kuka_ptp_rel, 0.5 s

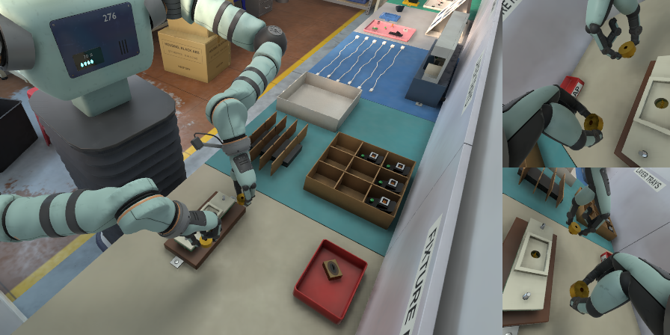R joints 50 39 -40 88 91 -75 0, 536 -104 97, 1 0 -100, 46 89 1, 11, tips 13 23 104, 12 57 105, 6 37 54. L joints 70 39 -74 101 59 -77 90, 516 35 95, 1 -1 -100, -96 30 -1, 11, tips 13 -22 104, 13 -56 105, 5 -37 54. Torso joints 276. Base. Camera 817 -309 657, -45 55 -71, 75 66 3

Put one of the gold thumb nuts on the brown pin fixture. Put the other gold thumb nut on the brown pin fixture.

R: PTP_REL {A1 -6.67, A2 5.20, A3 -0.36, A4 13.13, A5 -3.72, A6 1.21, A7 6.25}
R: GRIP(0.0)
R: SET_middle({middle_x 0.0, middle_y 1.0, middle_z -1.5})
L: PTP_REL {A1 -2.70, A2 0.00, A3 -1.40, A4 9.53, A5 -1.84, A6 -8.31, A7 9.71}
L: GRIP(0.0)
L: SET_middle({middle_x 0.0, middle_y -1.0, middle_z -1.5})
